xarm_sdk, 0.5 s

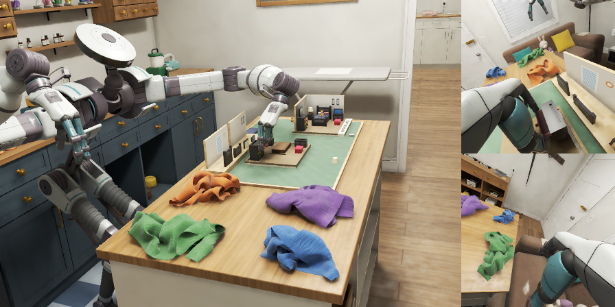R 523 -605 300, 1 1 -100, 93 -36 1, 119, tips 21 -14 152, 30 130 154, 6 130 155. L 774 131 90, -18 -1 -98, -6 100 0, 39, tips 21 -14 153, 22 -90 155, 9 -56 78. Base. Camera 1431 -1428 670, -43 83 -34, 90 44 -7
right.set_servo_cartesian([523.2, -604.9, 300.1, 179.6, -0.5, 69.0])
right.set_gripper_position(850)
right.move_thumb(21.3, -13.6, 151.9)
right.move_index(29.9, 129.6, 153.6)
right.move_middle(5.8, 130.3, 154.5)
left.set_servo_cartesian([773.8, 130.9, 90.3, 179.8, -10.3, -176.5])
left.set_gripper_position(277)
left.move_thumb(21.1, -14.2, 153.1)
left.move_index(21.9, -90.3, 154.5)
left.move_middle(8.8, -56.3, 78.4)
base.move(0.0, 0.0, 0.0)

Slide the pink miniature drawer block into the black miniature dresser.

right.set_servo_cartesian([523.3, -604.9, 299.9, 179.6, -0.5, 69.0])
right.move_thumb(21.2, -13.5, 151.9)
right.move_middle(5.7, 130.2, 154.5)
left.set_servo_cartesian([770.4, 130.0, 89.1, 179.8, -11.1, -177.3])
left.set_gripper_position(172)
left.move_thumb(22.6, -26.2, 152.1)
left.move_index(23.4, -79.8, 152.5)
left.move_middle(8.8, -56.4, 78.4)
base.move(0.0, -0.1, 0.0)
